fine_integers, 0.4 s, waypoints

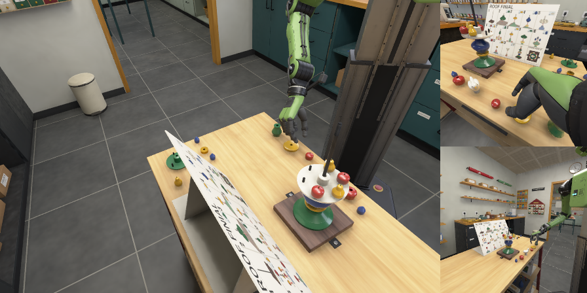R 287 -273 836, 28 41 -87, 83 -56 0, 17, tips 15 25 124, 15 69 125, 6 44 74, -10 40 66. Camera 975 -286 1403, -68 -28 -67, -31 95 -8
28717,-27333,83551,-24946,-13157,-6627,1674,1497,2469,12436,1494,6914,12540,649,4372,7391,-1014,4047,6575

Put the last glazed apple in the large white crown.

28475,-27469,83164,-24954,-13178,-6635,1617,1503,2480,12457,1503,6933,12558,638,4307,7359,-1012,4046,6585
